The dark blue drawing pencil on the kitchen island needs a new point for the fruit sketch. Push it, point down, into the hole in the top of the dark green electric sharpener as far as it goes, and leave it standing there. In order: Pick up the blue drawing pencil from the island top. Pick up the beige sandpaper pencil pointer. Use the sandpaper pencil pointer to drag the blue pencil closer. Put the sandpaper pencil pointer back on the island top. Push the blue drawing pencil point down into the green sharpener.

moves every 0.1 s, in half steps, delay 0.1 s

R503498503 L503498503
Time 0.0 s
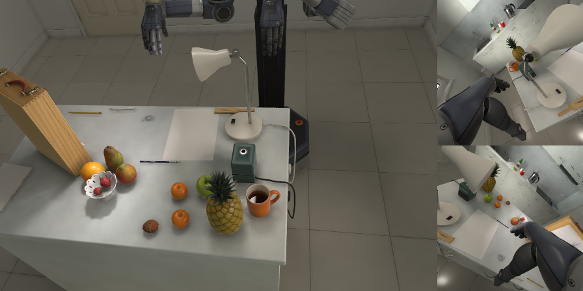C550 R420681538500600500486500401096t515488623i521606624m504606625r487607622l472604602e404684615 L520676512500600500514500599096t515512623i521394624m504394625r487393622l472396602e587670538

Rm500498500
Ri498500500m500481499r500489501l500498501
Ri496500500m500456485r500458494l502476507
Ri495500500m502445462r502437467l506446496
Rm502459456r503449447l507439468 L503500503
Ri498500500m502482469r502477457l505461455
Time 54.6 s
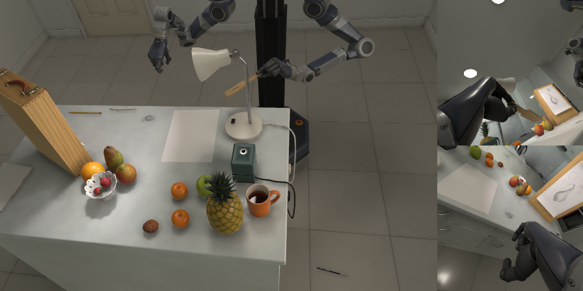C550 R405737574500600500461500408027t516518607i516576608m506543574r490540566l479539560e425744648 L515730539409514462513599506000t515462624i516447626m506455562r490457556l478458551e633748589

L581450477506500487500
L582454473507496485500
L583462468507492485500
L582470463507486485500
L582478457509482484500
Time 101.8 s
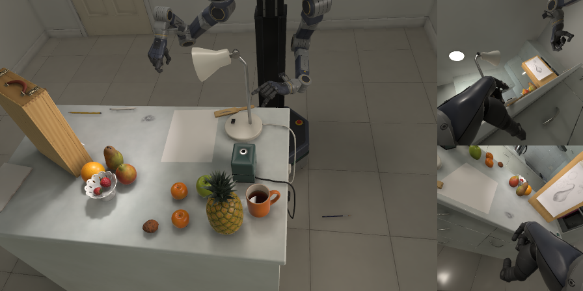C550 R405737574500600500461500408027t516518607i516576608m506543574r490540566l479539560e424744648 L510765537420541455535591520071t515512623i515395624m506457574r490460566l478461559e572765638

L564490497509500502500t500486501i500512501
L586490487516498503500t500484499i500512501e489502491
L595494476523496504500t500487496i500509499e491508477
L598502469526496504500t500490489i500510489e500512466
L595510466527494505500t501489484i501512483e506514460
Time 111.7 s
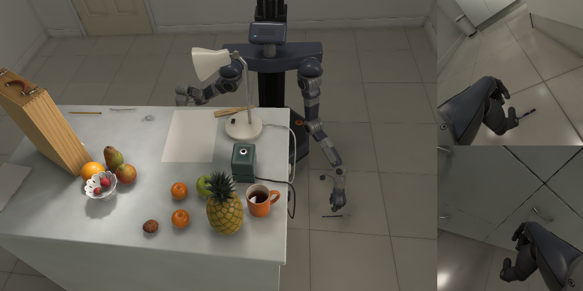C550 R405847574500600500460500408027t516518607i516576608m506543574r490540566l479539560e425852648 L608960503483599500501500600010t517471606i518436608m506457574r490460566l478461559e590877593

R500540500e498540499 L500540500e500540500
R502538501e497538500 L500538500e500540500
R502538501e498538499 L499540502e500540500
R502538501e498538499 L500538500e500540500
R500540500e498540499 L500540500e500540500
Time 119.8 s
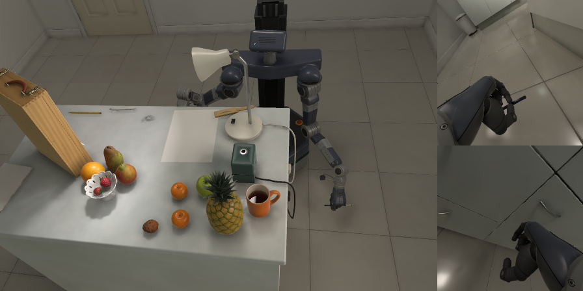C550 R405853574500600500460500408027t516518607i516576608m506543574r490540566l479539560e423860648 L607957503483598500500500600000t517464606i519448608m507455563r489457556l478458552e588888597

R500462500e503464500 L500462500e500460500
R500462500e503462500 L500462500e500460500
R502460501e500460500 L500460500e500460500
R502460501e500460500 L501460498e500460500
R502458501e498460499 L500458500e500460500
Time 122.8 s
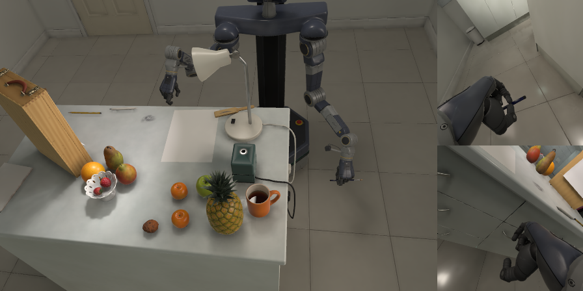C550 R405787574500600500461500408027t516518607i516576608m506543574r490540566l479539560e423794648 L607891503483598501501500600000t517464606i519448608m507455563r489457556l478458552e588822596

R502460501e501460498 L502460501e500460500
R502460501e503462500 L502460501e500460500
R502464501e504464501 L500464500t502495498i501506496l501500499e500460500
R500468503e507468501 L500470500e501460498
R500476503e507474501 L499476502e501466498
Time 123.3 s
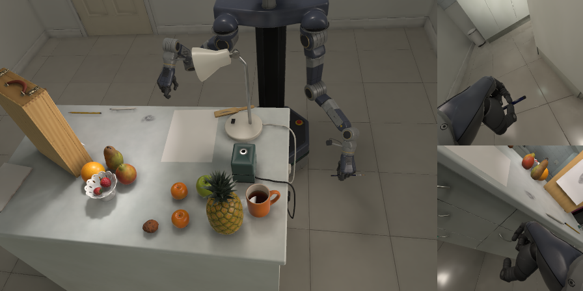C550 R405776574500600500461500408027t516518607i516576608m506543574r490540566l479539560e423783648 L607880503483598501501500600000t517464606i519448608m507455563r489457556l478458551e588811596

R502482501e504482501 L500482503e500478500
R502488501e500490500 L502490501e500490500
hold
L500496500
hold
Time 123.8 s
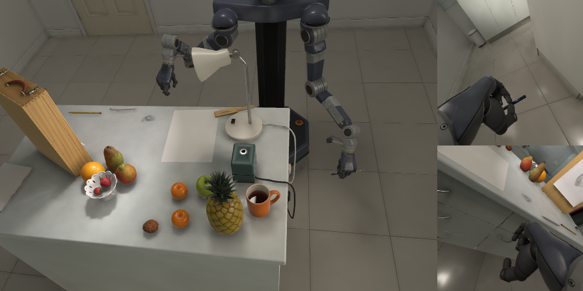C550 R405772574500600500461500408027t516518607i516576608m506543574r490540566l479539560e424779648 L607877503483598501501500600000t518464606i519448608m507455563r490457556l478458551e588806596

hold
hold
R502492501 L502494501
R502480501e500480500 L502480501e500482500
R500464503e500464500 L502464501e500464500
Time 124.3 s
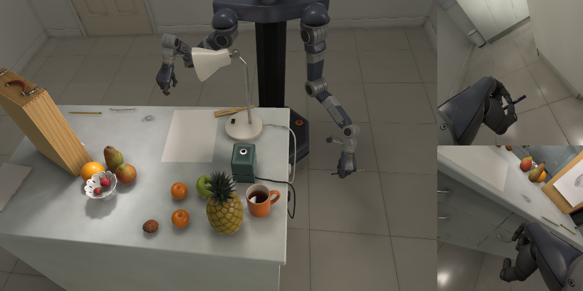C550 R405770574500600500461500408027t516518607i516576608m506543574r490540566l479539560e424777648 L607874503483598501501499600000t518464606i519448608m507455563r490457556l478458551e588805596

R500450503e497454500 L500452500e499458502
R502448501e494452498 L500450500e499460502
R502454501e497456497 L502454501e499460502
R502460501e500460500 L502458501e500460500
R502464501e503464500 L500464500e501460498
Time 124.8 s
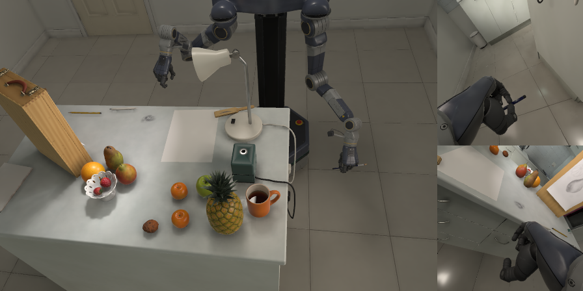C550 R405758574500600500461500408027t516518607i516576608m506543574r490540566l479539560e423765648 L607862503483598501501500600000t518464606i519448608m507455563r490457556l478458551e588793596

R502474501e509472502 L500476500e503462497
L502490501
hold
Lt500495498
hold
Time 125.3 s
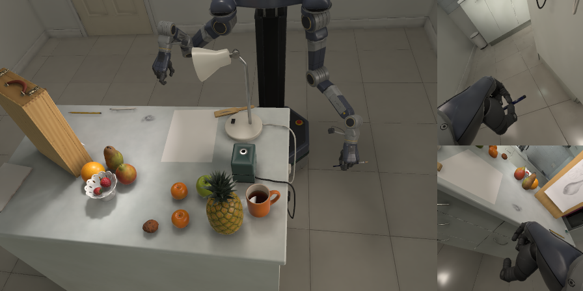C550 R405755574500600500461500408027t516518607i516576608m506543574r490540566l479539560e424761648 L607859503483598501501500600000t518464606i519448608m507455563r490457556l478458551e588788596

hold
L494478500496498502500
L486456498492498503500
L472436492485496508500
L459424489478496513500
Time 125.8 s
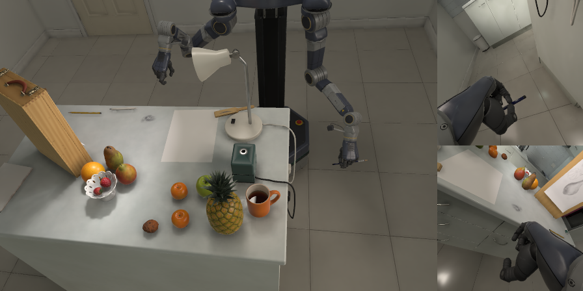C550 R405755574500600500461500408027t516518607i516576608m506543574r490540566l479539560e424761648 L605853502481598496499504600000t518464606i519448608m507455563r490457556l478458551e587789598

L454416486473496516500t500494498i502507495
L451414484470496522500t500493497i502508494
L451414484469496524500t500492496
L452414482469498524500t501491495i500509493
L455414479471500525500t501489495i502511493
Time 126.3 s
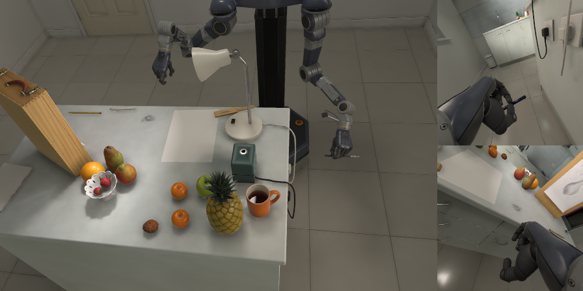C550 R405755574500600500461500408027t516518607i516576608m506543574r490540566l479539560e424761648 L591829497465589470492529595000t517464607i519448608m507455563r490457556l478458551e582790608

R503496503 L457414479472500526500t502488494i503512492
R508492497501502496500 L462414480474500527500
R513486491502504489500 L462414480474502527500i503512491
R523482480504504483500 L463414479474504527500t501490495i502510492
R530480468505506476500 L464412477474504530500t501489494i502511491
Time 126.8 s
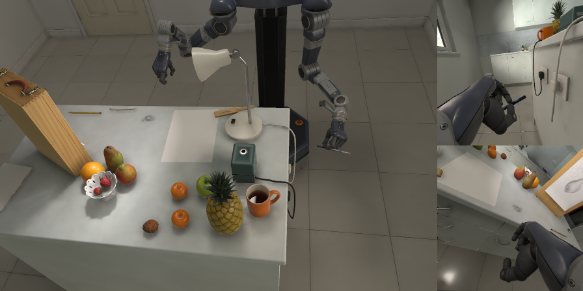C550 R407753572506600501459503409027t516518607i516576608m506543574r490540566l479539560e422759647 L579805490445567451483549586000t517464607i519448608m507455563r490457556l478458551e580790611

R535480456505508473500 L464410477475506529500t501488494
R539482449507508474500e467468450 L467410477477506530500i502512491
R543484442507506474500e467458458 L470408477477506530500t501490495i501510492
R544486437505506473500e466448468 L467408477478508531500i501511492
R543488434505508476500e466438476 L467406474481510531500i502510492
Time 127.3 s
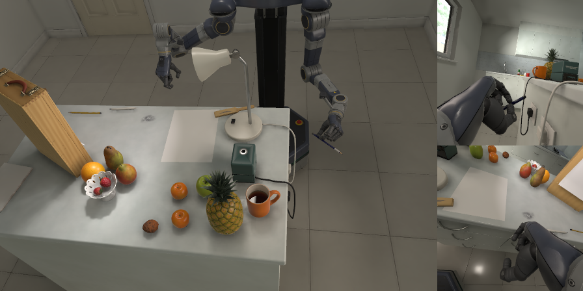C550 R418748558531595506456520412027t516518607i516576608m506543574r490540566l479539560e413750635 L568778483427537443472560575000t517464607i519448608m507455563r490457556l478458551e582789606

R543488432505508476500e472444462 L470406474481512531500t501489495i502511492
R543488429505508476500e482466447 L470406474481512531500t501493497i501508494
R543490429504508477500 L468408473484512531500t501494497i501507495
R540490429504506477500 L468408473487512531500t501495498i501506496
R540490429504506477500 L465406473488514529500
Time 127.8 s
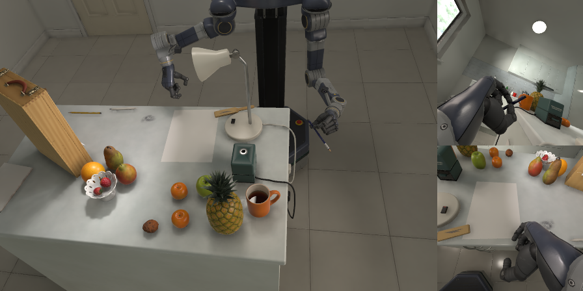C550 R430745538552585508456535417027t516518607i516576608m506543574r490540566l479539560e406738622 L558752476414504448462562569000t518464607i519448608m507455563r490457556l478458551e585788594

R540492429503506479500 L464406471491516529500
R539492428504506480500e508488436 L464408471492518530500
R539492428504508480500e512486434 L460410470495518530500
R539492428503508481500e516490435 L455410469496520529500
R539492428503506481500e521492436 L451412468499522528500
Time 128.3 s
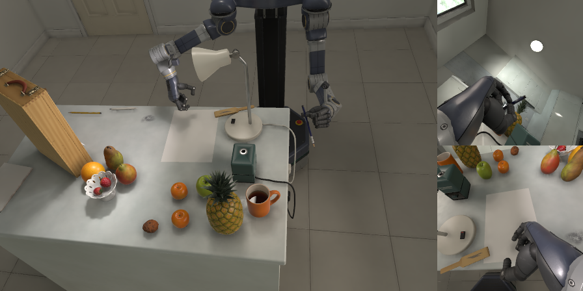C550 R441743518569572508460547421027t516518607i516576608m506543574r490540566l479539560e408735603 L547725468410476464457555572000t518464607i519448608m507455563r490457556l478458551e585783577

R537494426503506481500e524488436 L447416467503522527500t501494497i502507495
R537494426503506481500e526486436 L438422468507524522500t501493496i502508494
R536494428503506481500e531490437 L431430470511526520500t501491496i501509493
R533494434503506484500e537496439 L424442469516526519500t501490495i500510493
R530494444502504486500 L416454469518526516500t501489494i501511492
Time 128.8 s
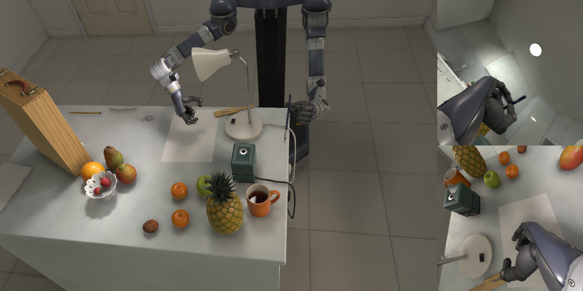C550 R451741495582557507466558426027t516518607i516576608m506543574r490540566l479539560e417732582 L527702458411456485466539586000t518464607i519448608m507455563r490457556l478458551e578769556

R522496459501504490500 L411468471522524511500i502512492
R515496473500504494500 L412482474524524505500
R509496489500502497500 L426496478520518501500
R503498500 L445504484514512499500
L464508490510506498500t501490495i502510493
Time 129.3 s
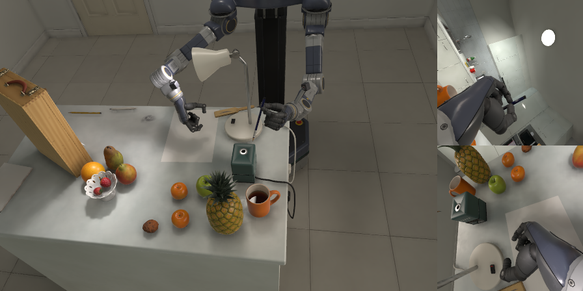C550 R455740488585552505468560427027t516518607i516576608m506543574r490540566l479539560e420731577 L505698451412453494483520596000t518464607i520448608m507455563r490457556l478458551e571757547

L477508493507502498500t501494497i501507495
Lt501495498i501506496
hold
L503498503
hold
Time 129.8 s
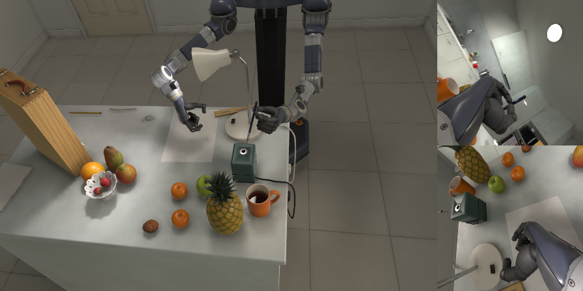C550 R454740488585552505468560427027t516518607i516576608m506543574r490540566l479539560e420731577 L502699450411454493484517597000t518464607i519448608m507455563r490457556l478458551e570756546

L502498501
L498502496
L494506489
L491510487498500499500
L492512488
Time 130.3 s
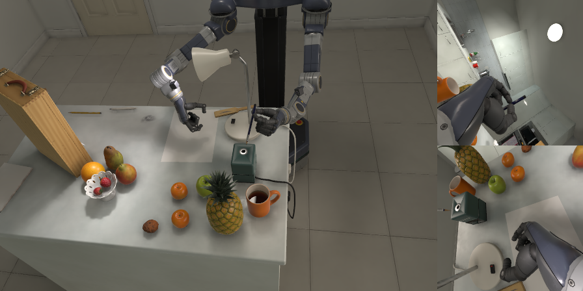C550 R454740488585552505468560427027t516518607i516576608m506543574r490540566l479539560e420731577 L500701448411455494484518597000t518464607i519448608m507455563r490457556l478458551e568753545

L492512493498500499500
L497510497
L502506501
hold
hold
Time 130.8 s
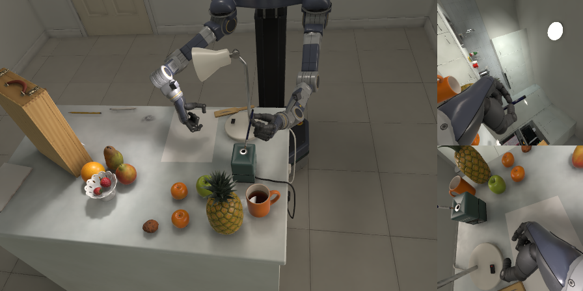C550 R454741488585552505468560427027t516518607i516576608m506543574r490540566l479539560e420731577 L498704446411455494484519597000t518464607i519448608m507455563r490457556l478458551e566752545

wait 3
L505498504
hold
L505498504
hold
hold
L503496503497500503500
L503496503495498506500
L503498503495498506500
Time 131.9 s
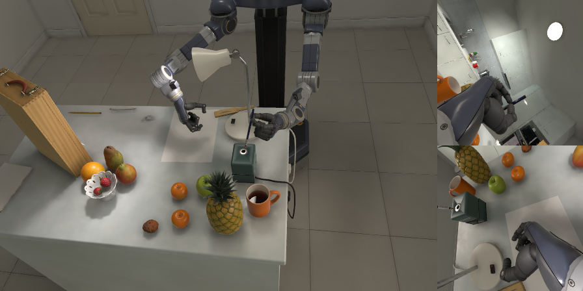C550 R454740488585552505468560427027t516518607i516576608m506543574r490540566l479539560e420731577 L499703446411454494484519597000t518464607i519448608m507455563r490457556l478458551e565752545

L503502503496500505500
L503504503
L503506503
L503510503499500502500
L503510503
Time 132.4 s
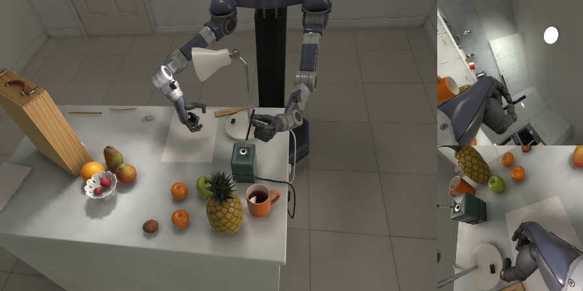C550 R454740488585552505468560427027t516518607i516576608m506543574r490540566l479539560e420731577 L499704446413451495483521596000t518464607i519448608m507455563r490457556l478458551e563752545

hold
hold
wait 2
L502500504501500498500
L500502503t499495497
L500504500
